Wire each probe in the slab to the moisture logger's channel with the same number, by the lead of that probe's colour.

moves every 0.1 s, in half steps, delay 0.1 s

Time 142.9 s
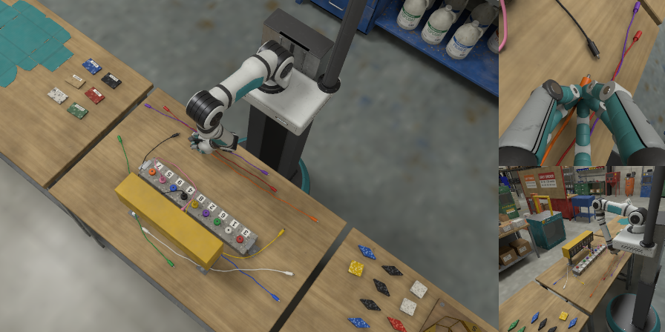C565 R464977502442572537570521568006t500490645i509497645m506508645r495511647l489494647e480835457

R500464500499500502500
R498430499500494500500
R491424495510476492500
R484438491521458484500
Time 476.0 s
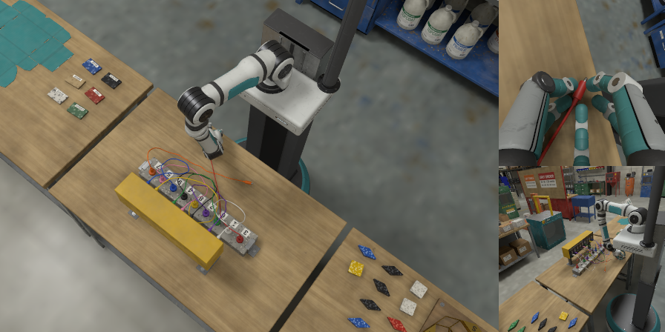C565 R479985517491572569597521491028t500478647i521493646m513518646r487517646l479493647e473840463

R500504500t500502500i499500500m499499500r501499500l501501500
R502504501t500505500i496501500m497496500r502497501l503502501
R501504498
R501504498t500505500i496501500m497496500r501497501l503502501
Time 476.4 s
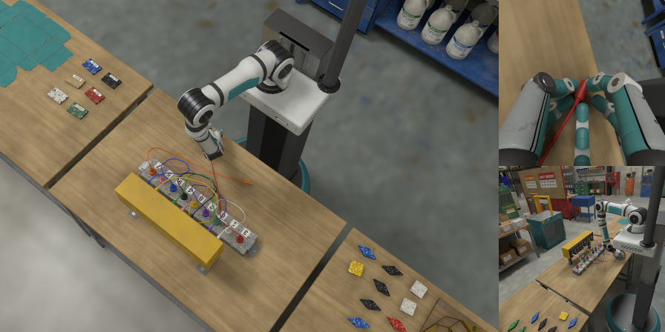C565 R479987516491572569597521491023t500480647i520493646m512517647r490516646l482493646e473841463

R501504498t500504500i496501500m497496500r501497500l503502500
R500504500i496501500r499500500
Rt500502498i497501498m498497497r500496498l502502498
R501502503t500506497i491503495m495492495r503491496l507504496
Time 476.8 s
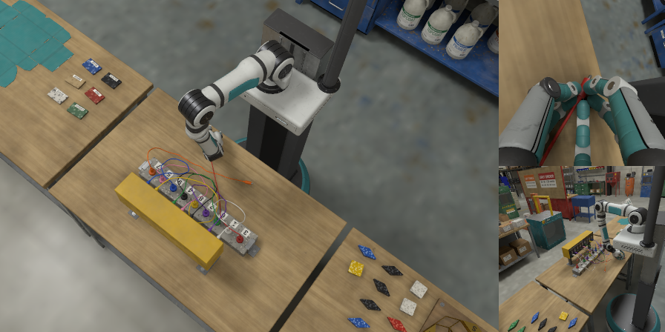C565 R479987516491572569597522491013t500485647i516495647m509512647r494513646l487494646e473842462

R501504503t500500501i499501500m500500501r498498501l499502501
Rt500499501i501500502m501502502r497499502l498502502
R501498503r496500502
R501492503r495500502l496503502
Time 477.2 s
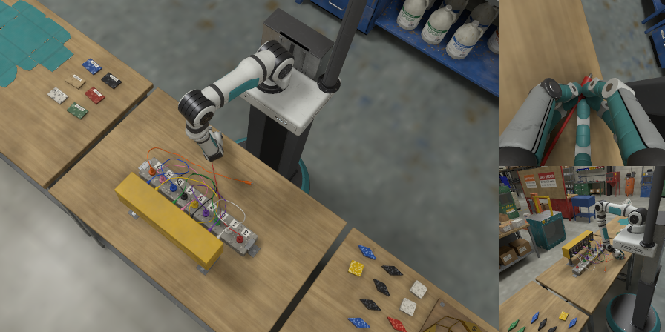C565 R479988516491572569597522491010t500486647i513496646m509510646r495511645l489494645e473842462

R501484503t500502500i499500500m498499500r497498501l499503501
R501476503t500501499i498501499m498499499r500497499l501502499
R501470503t500504498i494502497m496494497r505492496l508503496
R500468500t500507496i489504494m493491494r508489493l513505493
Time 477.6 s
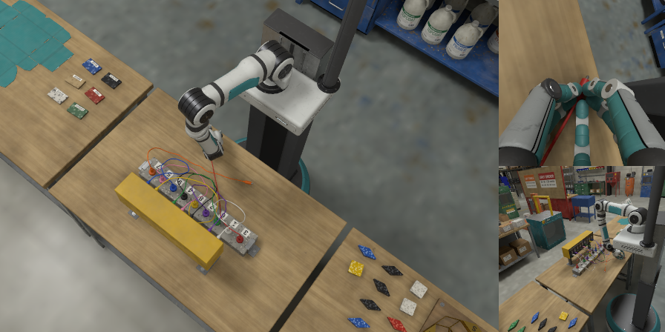C565 R479985516491572569597521491012t500487646i513496646m508511647r492513648l486495648e473839463

R500468500
R501472503i492503495r505490494
R501478503
R501488503
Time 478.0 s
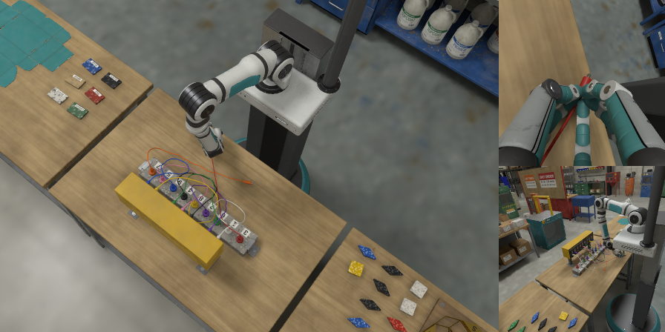C565 R479978516490572569597521491006t500489645i510497645m506508645r494511646l489494646e474833463

hold
hold
hold
R501464498499498502500
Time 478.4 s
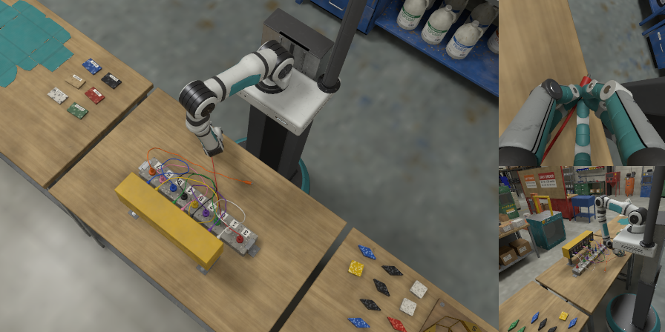C565 R479977516491572569597521491006t500490645i510497645m506508645r494511646l489494646e474831463

R501428491499494502500
R505414459500476500500
R510420427502456501500
R511434407501444503500
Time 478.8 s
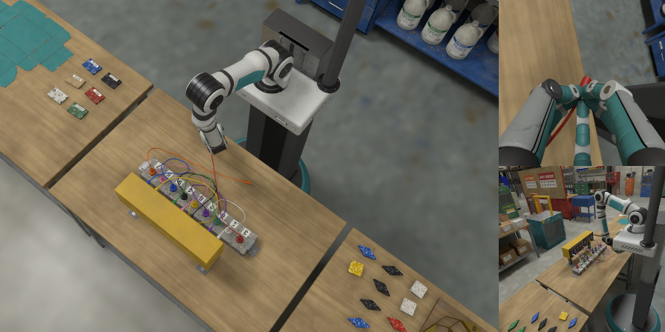C565 R479963510482572567598522503006t500490645i510497645m506508645r494511646l489494646e481819462

R510450404501440503500
R509462410502438501500
R508468415502438501500
R506472418499440502500
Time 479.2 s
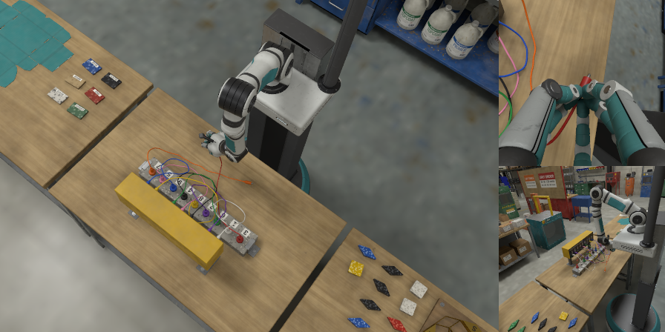C565 R480953489453571553586523545006t500490645i510497645m506508645r494511646l489494646e505807452

R507474421499440502500
R506474422499438502500
R505474424501438503500
R505476424499438502500
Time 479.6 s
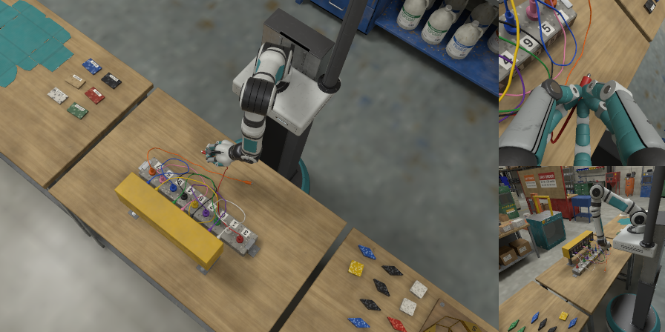C565 R481947470434570527558524578006t500490645i510497645m506508645r494511646l489494646e520802450

R504478426499440502500
R503478423499440502500
R503478423501438503500
R503478420499438502500
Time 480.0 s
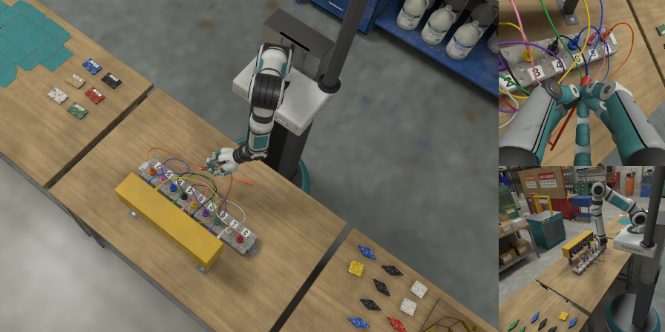C565 R482943453428569496518524595006t500490645i510497645m506508645r494511646l489494646e526798451

R502480418499438502500
R502480413499438502500
R501482408500438500500
R500490398500438500500
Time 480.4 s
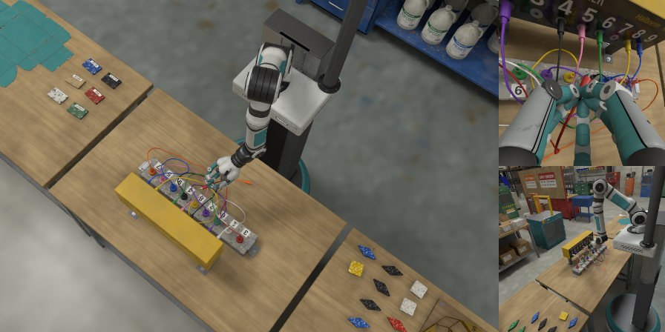C565 R483939433436568465474524593006t500490645i510497645m506508645r494511646l489494646e524795455

R496502393499442502500
R492530412499454502500
R488552437500470500500
R489556468498486499500
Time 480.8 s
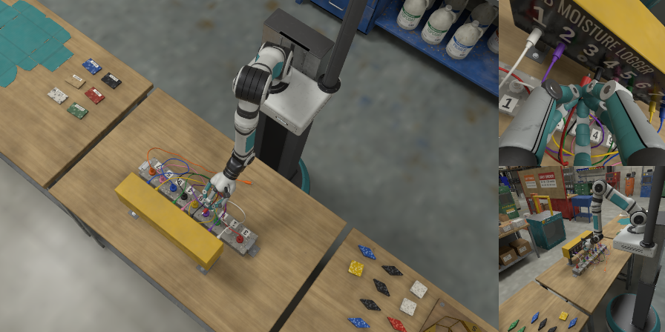C565 R483942412453568444441523577006t500490645i510497645m506508645r494511646l489494646e516796455

R491544488
R494530499
R496518500500500500500
hold
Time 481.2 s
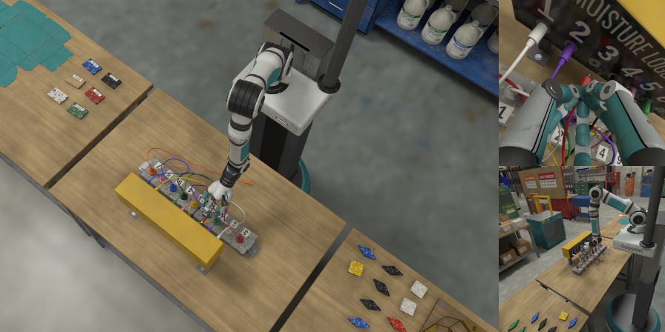C565 R481951408455568442438524575006t500490645i510497645m506508645r494511646l489494646e511806450

hold
hold
R492498498
R486498492
R484498488
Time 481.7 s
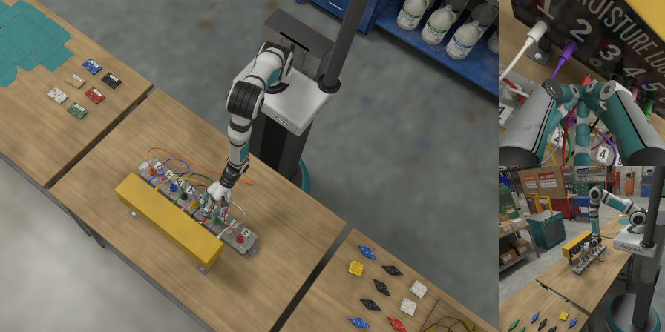C565 R481952408455568442438523575006t500490645i510497645m506508645r494511646l489494646e511807449

R486498487
R490498489
R492498493
R494498494
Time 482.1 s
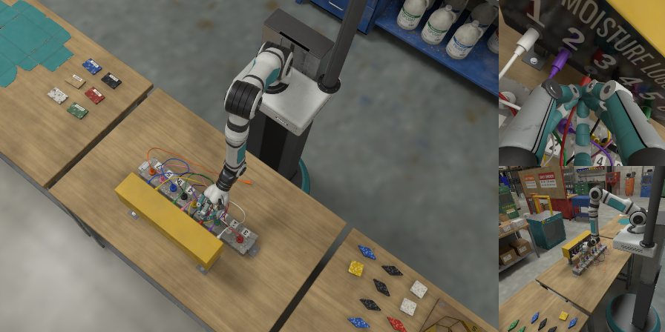C565 R478952405455568442438523575006t500490645i510497645m506508645r494511646l489494646e510808450

R493498496
R493496496
R493494496
hold
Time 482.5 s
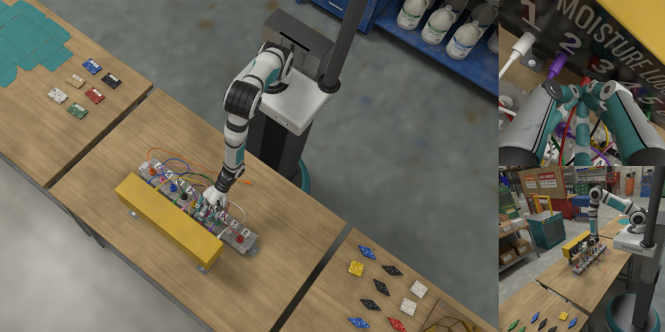C565 R477952403455568442438523575006t500490645i510497645m506508645r494511646l489495646e509808450

hold
R498498496
hold
hold
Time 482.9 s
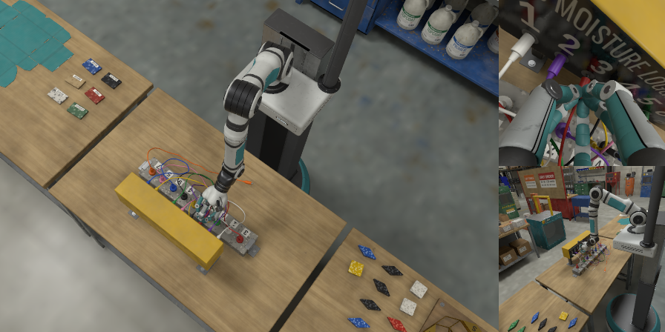C565 R477951403455568442438523575006t500490645i510497645m506508645r494511646l489495646e509807450

R495498493
R494498490
R491498488
R489496487
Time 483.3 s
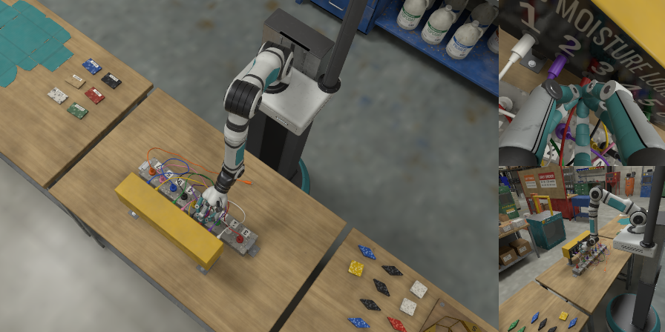C565 R477952403455569442438523575006t500490645i510497645m506508645r494511646l489495646e509808450

R488496486
R488494486t500502499i496501498m498496497r504493496l507504496
R487494483
R486492480
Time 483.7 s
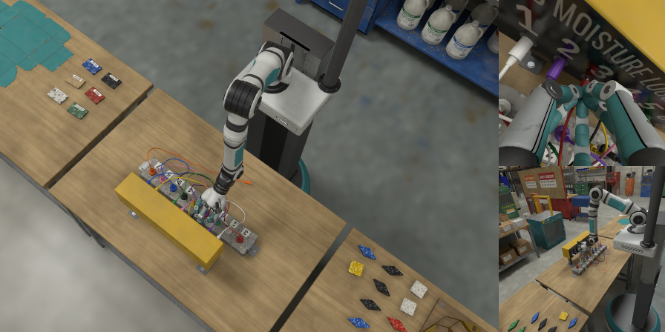C565 R476952402456569443438523575006t500490645i510497645m505508645r493511647l487495647e509808450

R484492479
R483492478
R484490479t500501500i498500499m501499500r505494496l508501496
R484488479t500501500
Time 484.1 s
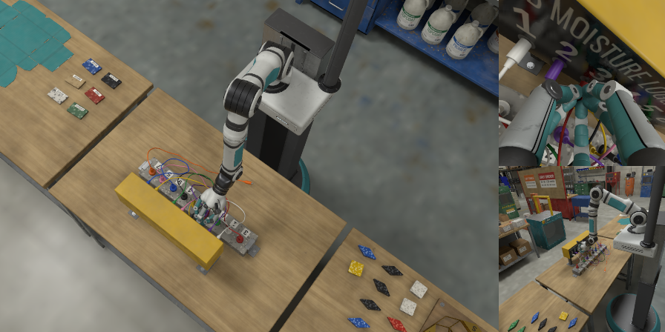C565 R475952401456570443438522576008t500490645i510497645m504508644r490512648l484496648e508807450

Rt500501500l509501496
R486490480t500501500
R488488481
R487488483
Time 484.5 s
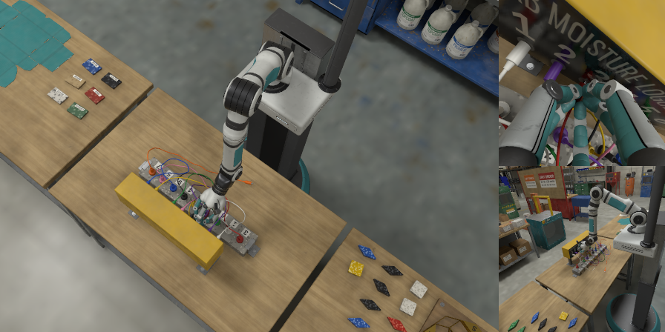C565 R475951401456570444438522576010t500489646i511497645m505509645r487514649l481497649e509807451

Rt500501499
R487494483
hold
hold
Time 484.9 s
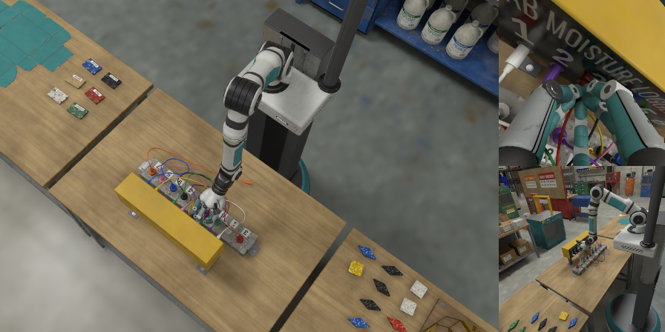C565 R475950400456570443438523575010t500489645i511497645m505509645r488513648l482496648e509806451

R492496490t500500499i499500499m501499500r506494496l509501496
R495494493t500495500i503499500m504503501r503498497l504499497
R499494497t500491501i508497501m507507502r500503498l498498498
R502490504t500490502i509497502m507508502r498504499l496497499
R512482519i507498501r499504499
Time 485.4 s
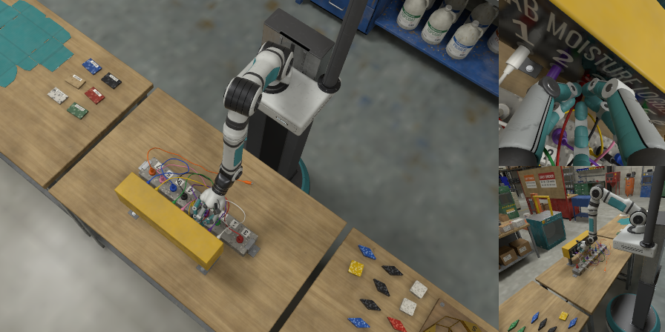C565 R475949400456569443438523575016t500484645i514496645m508511645r488515647l482495647e509806451

R524474535
R534462545r499501500
R534458548m501501500
R522470534
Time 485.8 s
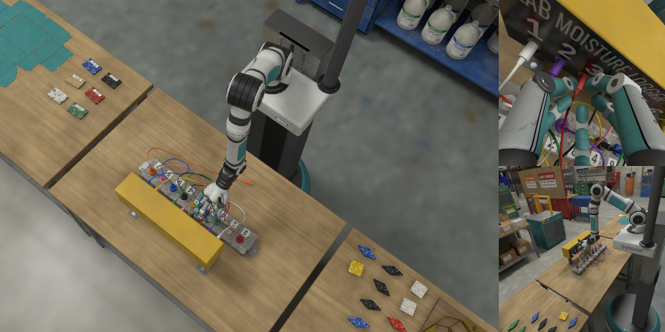C565 R479944405455568442438523575028t500478647i520494646m512517647r487518646l479493647e512801453

hold
hold
hold
R507468516500496500500
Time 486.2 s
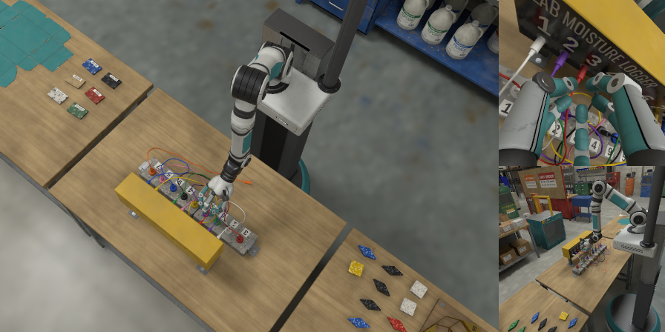C565 R482941409455568442438523575028t500478647i520493646m513518647r487518646l479493647e514797456

R517444531500488500500
R522460553500470500500
R524498565502454501500
R523522567502444501500
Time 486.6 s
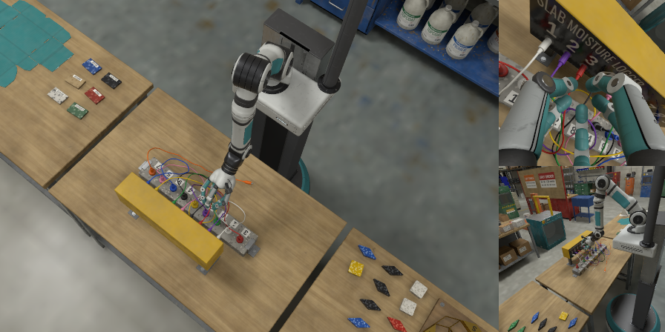C565 R485934415461568438430523568028t500478647i521493646m513518647r487518646l479493647e513790463

R524532563502438501500
R521536559501436498500
R520536556501436498500
R518534552500436500500
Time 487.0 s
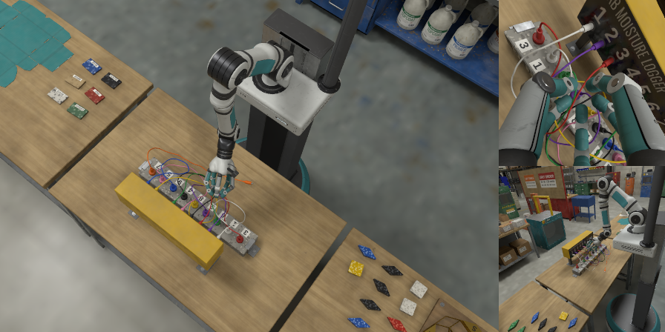C565 R491940427490569428408521533028t500478647i521494646m513518647r487518646l479493647e495795469

R517534550502436501500
R517536547502436501500
R515536546502436501500
R515536546503436499500
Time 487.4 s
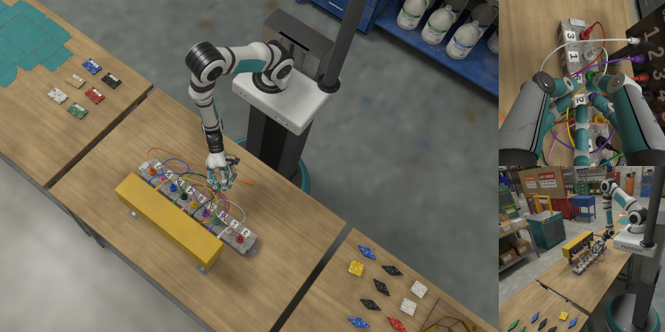C565 R496947437522569432403520489028t500478647i521494646m513518647r487518646l479493647e479802478

R515536546503436499500
R518538545502436501500
R520538544503438502500
R523540544503438502500
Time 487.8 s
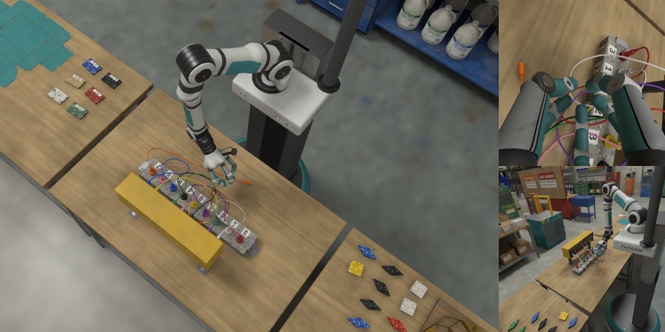C565 R500955447550570450418520447028t500478647i521494646m513518647r487518646l479493647e472809481

R525544545502436501500
R527554546502436501500
R529562545503438502500
R527564532503454502500
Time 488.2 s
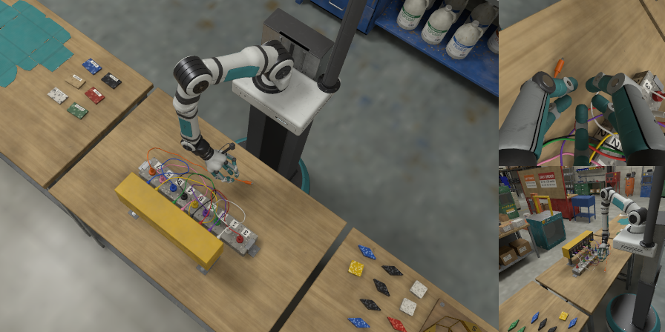C565 R506965457567571478450521416028t500478647i521494646m513518647r487518646l479493647e470819475

R523558516502476501500
R515542506500492500500
R510526503
hold
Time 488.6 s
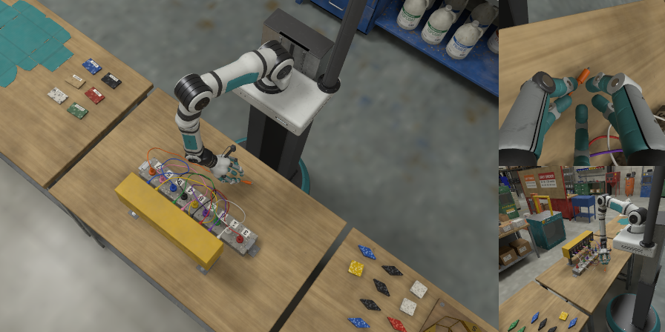C565 R510977462570572494470522407028t500478647i521494646m513518647r487518646l479493647e470830469

R502502501
hold
hold
R513506501500508500500
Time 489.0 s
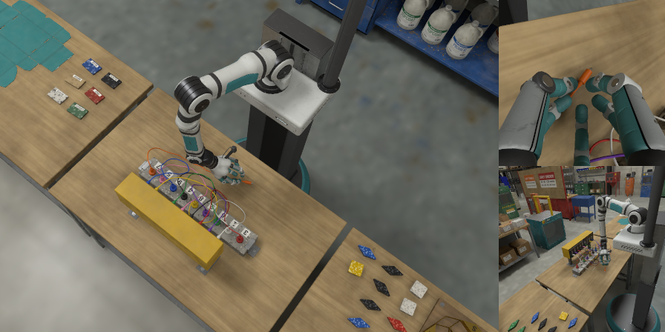C565 R511979462569572494470521407028t500478647i521494646m513518647r487518646l479493647e470832468

R527514497500516500500
R536516498500520500500
R534516497500520500500
R524518498499514502500
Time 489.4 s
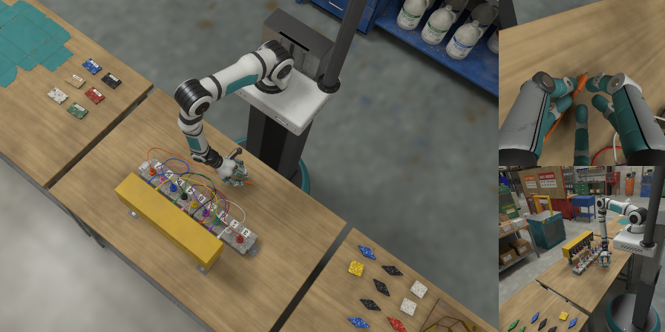C565 R516982461568572486459522411028t500478647i521494646m513518647r487518646l479493647e470834467

R516520500
R506518501
R503514502
R501508503
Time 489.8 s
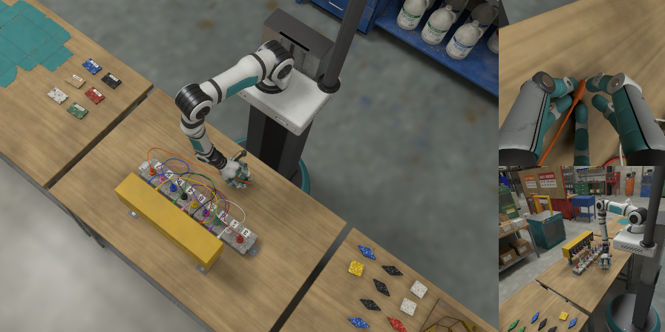C565 R519986460567572483456521413028t500478647i521494646m513518647r487518646l479493647e470839466

R499504502500500500500t500503500i499500500m499498500r500499501l501501500
R499504502t500506500i496501501m497496500r501497501l503502501
R497504501t500506500i496501500m497496500r501497501l503502501
R496504502t500506500i495502500m496495500r501497501l503502501
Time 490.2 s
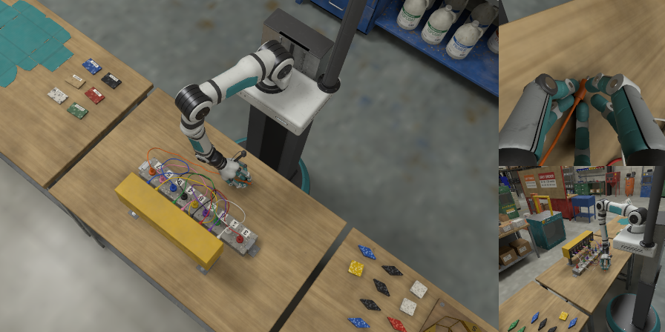C565 R519987460567572483456521413021t500482647i519494647m511516647r490515646l484493646e470840466

R498504503t500502499i497501499m498498499r500499500l501502500
Rt500505497i493502496m496494496r502495497l504503497
R501502503t500501500i498501500m499499500r499498501l500502501
R499502502l499502501
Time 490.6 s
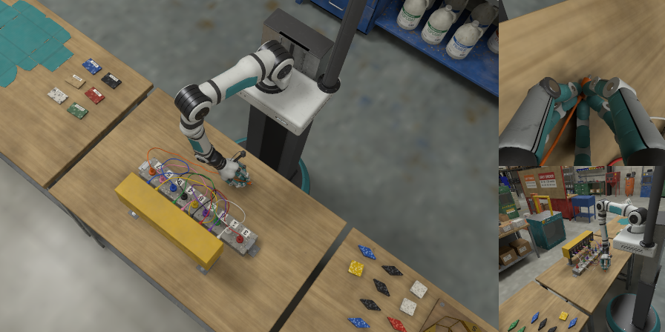C565 R519987461567572483456521413011t500487646i513496645m508511645r493512645l488494645e470841466

R499502502t500499501r498499502
Rr497499501l498503501
R502500501
R502492501r495499502l497504502
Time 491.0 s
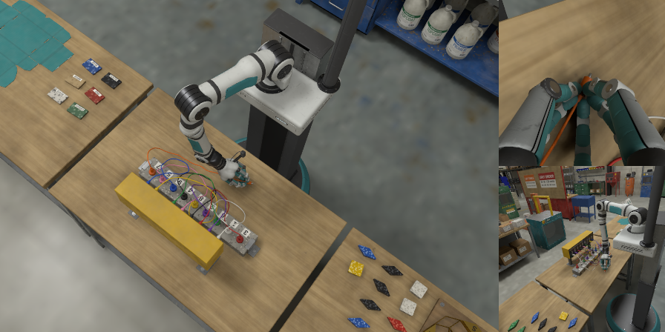C565 R518988461567572483456521413012t500486647i514496647m509512647r494511646l489494646e470841466

R502482501t500502500i498500500m498498500r498498501l499504501
R502474504t500503499i497501498m498497498r501496498l503503498
R501470503t500506497i492502496m495493496r506492495l510504495
R501468503t500508496i489503494m493490494r508488493l513505493
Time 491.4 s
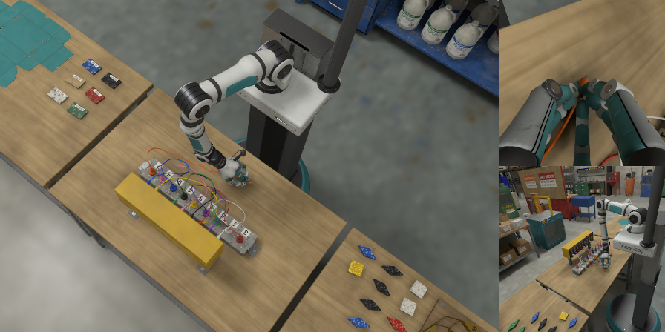C565 R519984461567572483456521413010t500488646i512496646m507510646r492512647l487495647e470838466

R499468502i490503495r506489493l511505493
R501472503
R500478500m495493495l510505494
R502488501t500499501i501500501m501502501r499498500l500502500
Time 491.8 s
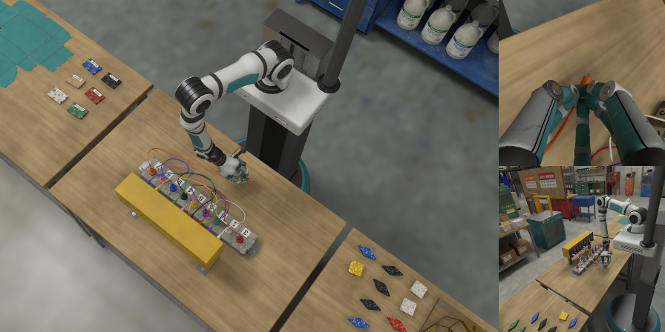C565 R518978461567572483456521413005t500490646i510497645m506508646r494511646l489494646e471832467

Rl500503500
hold
Rr500496499l502504499
hold
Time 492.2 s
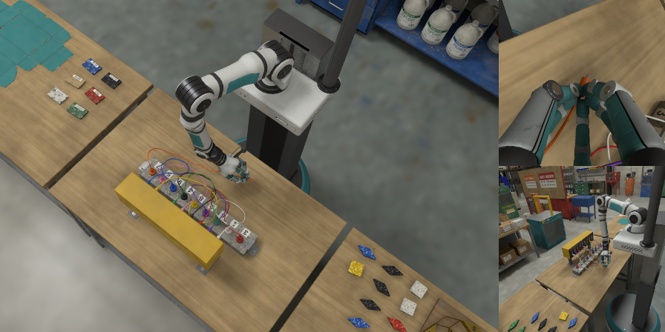C565 R519977461567572483456521413009t500488647i512496647m507510647r493512648l487494648e471830467

R501510503r500495499l503504499
R501526503r500494498l504505498
R499536502
R499538502r501494497l504505497
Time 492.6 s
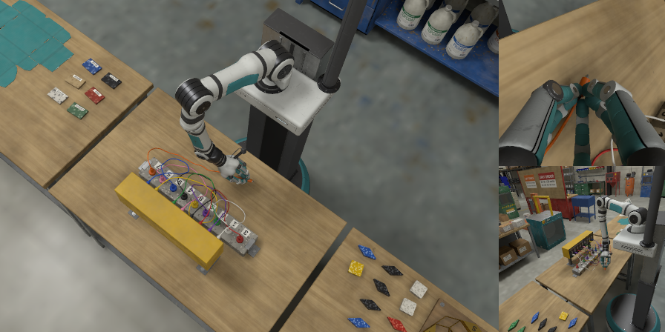C565 R519981461567572484456522413009t500488647i512496647m507510647r493512648l487495648e471833467

R501530503r501493497l505505497
R501520503500500500500t500500499
R502508501t500496500i503499500m502503500r498496497l501505497
R504498500t500493500i506498500m504505500r495500496l496504496
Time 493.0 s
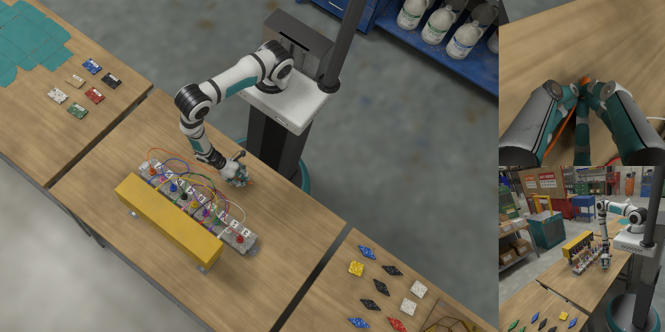C565 R519987461568572484456522413009t500488647i512496647m507510647r493511648l488495648e470840466

R506492501t500491500i509497500m506507500r493503496l492502496
Rr492504497l491502497
R500494500m503504500l493501498
R499492502r496503500l495500500
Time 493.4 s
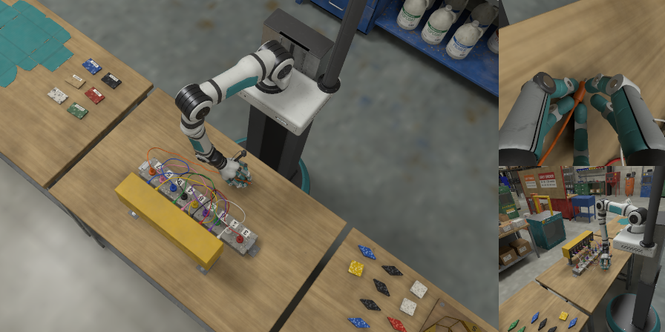C565 R519986460568572484456522413026t500479646i520494646m512516647r486515644l480496644e470839466

R501484503l497499501
R501476503r502501502l501497502
R490476506r503501502l502497502
R473480510r503500502l503498502
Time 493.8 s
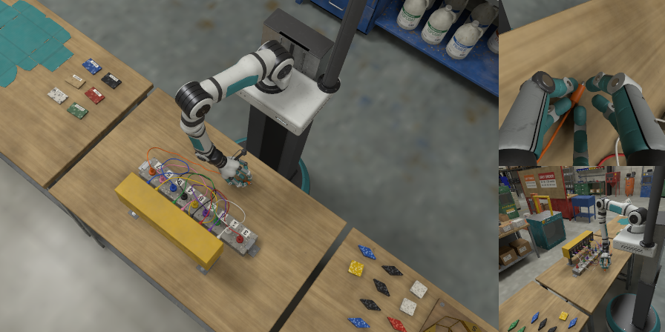C565 R519982461567572484456522413029t500478646i521493647m513518646r485518645l477494645e471836466

R463484515
R463484515
R475488511
R490496506
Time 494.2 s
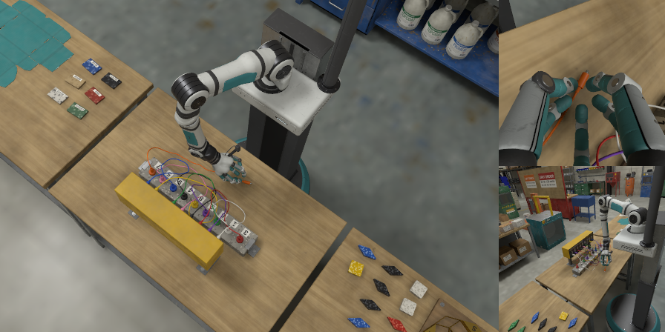C565 R512979463567572483456522413028t500478646i521493647m513518646r487518646l479493647e468832472

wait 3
R501498503
hold
R502498501
hold
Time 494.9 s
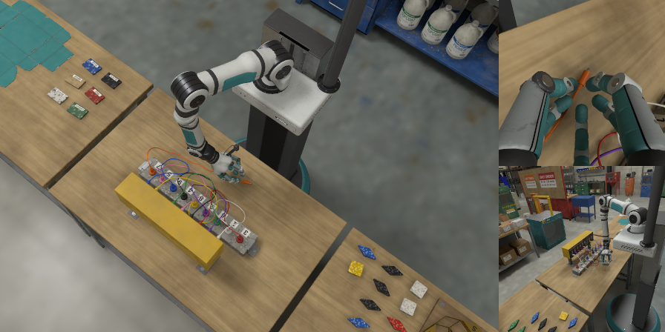C565 R511979463568572484456522413028t500478646i521493647m513518646r487518646l479493647e467832473

hold
R513506498
R523512493
R528516491500502500500
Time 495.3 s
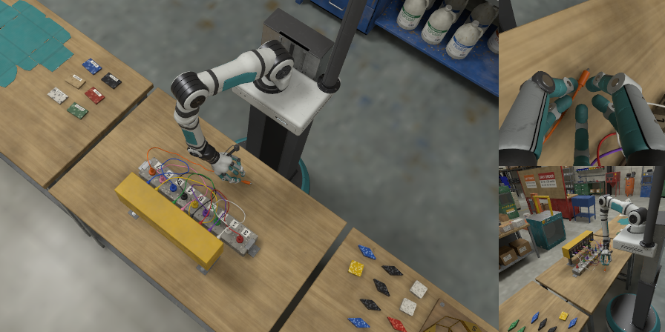C565 R512979463568572484456522413028t500478646i521493647m513518646r487518646l479493647e467832472

R525516489
R520518493
R514520499
R508518502
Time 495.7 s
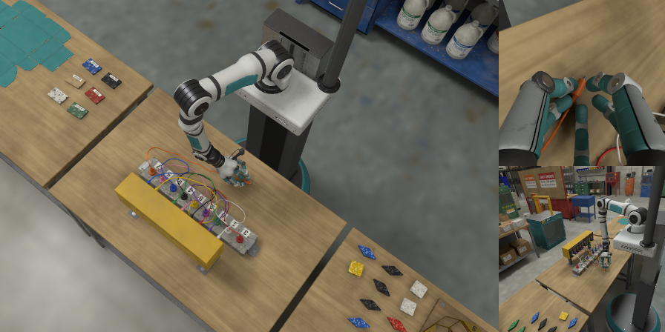C565 R517983461567572483455522413028t500478646i521493647m513518646r487518646l479493647e470837467

R503514502
R500508500
R499504502t500501500i498501500m499499500r501499500l501501500
R499504502t500505500i495502500m497496500r502497501l504502500
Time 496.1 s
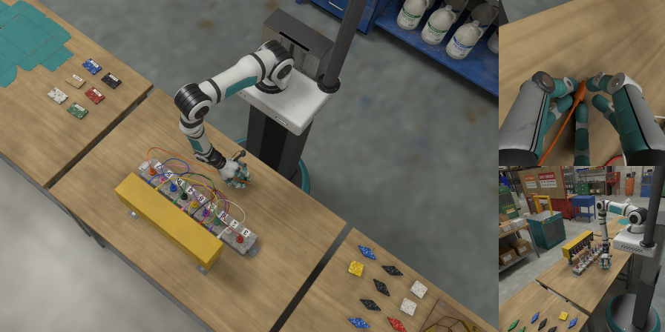C565 R518986461567572483455522413027t500478646i521493647m513518646r488517646l481493646e470840466

R498504503
R498504503t500505500i495502500m497496500r501497501l503502501
R498504503t500501499i498500499m499499499r499500500l499501500
Rt500503498i495501497m497496497r501496498l503503498
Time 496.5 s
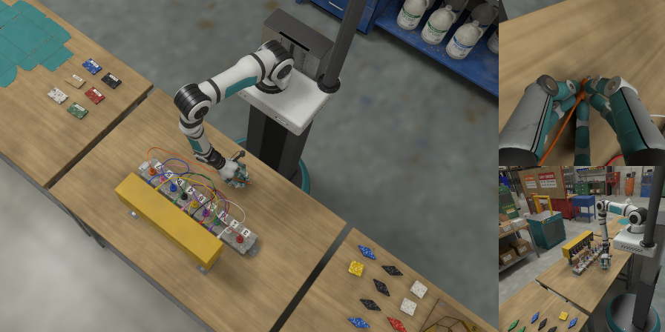C565 R518987461567572483455522413018t500483647i517495647m511514647r492513646l486494646e469841467

R499502502t500505497i491503495m495493495r503493496l506504496
R499502502t500506497i491503495m495493495r503492496l507504496
Rm496495497
R502500501
